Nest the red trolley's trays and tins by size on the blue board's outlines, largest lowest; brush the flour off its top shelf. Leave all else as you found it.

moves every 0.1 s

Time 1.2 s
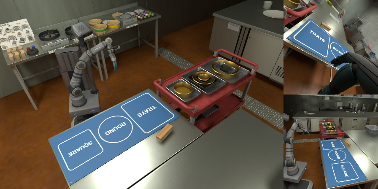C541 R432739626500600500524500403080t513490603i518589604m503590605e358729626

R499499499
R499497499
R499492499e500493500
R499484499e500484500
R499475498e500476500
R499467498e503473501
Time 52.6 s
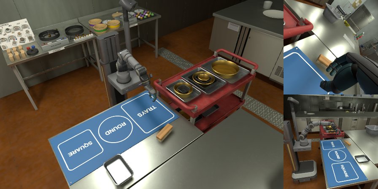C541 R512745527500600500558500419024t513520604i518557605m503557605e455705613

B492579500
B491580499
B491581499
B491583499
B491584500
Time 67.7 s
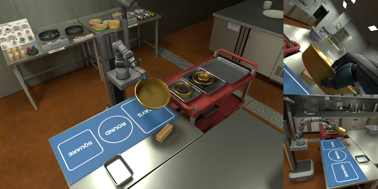C541 R496715538521594473558466426004t513524606i516541601m504541599e441697639

B501479500
B500485501
B500491501
hold
hold
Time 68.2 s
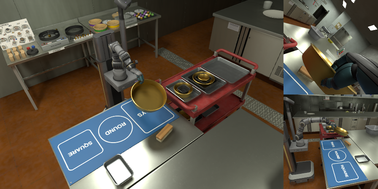C541 R491715533521594474558466426004t513524606i516541601m504541599e435697635

hold
hold
hold
R491505498
R480512495500501499500
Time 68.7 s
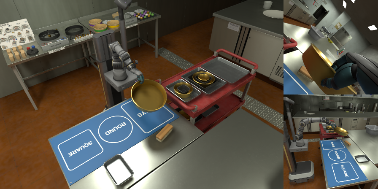C541 R491715534521594473558466426004t513524606i516541601m504540599e435697635

R465522491500502499500
R452531488501502499500
R444537486501503499500
R439540484501503499500
R438540484501503499500
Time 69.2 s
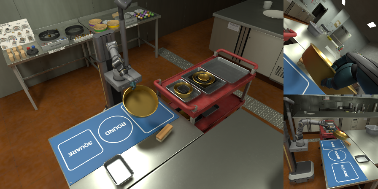C541 R474726530521594474556467424004t513524606i516541601m504541599e430696636

R438541484501503499500
R437541484501503499500
R437541485501503499500
R437541485501503499500
R438541485501503499500
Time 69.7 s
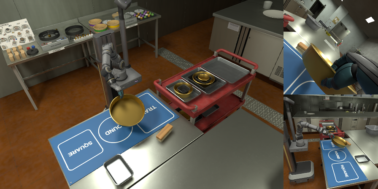C541 R451742525521595476553468421004t513524606i516541601m504541599e421699633

R438540485501503499500
R441540485501503499500
R453540488
R468540492500502500500
R483538496501501501500
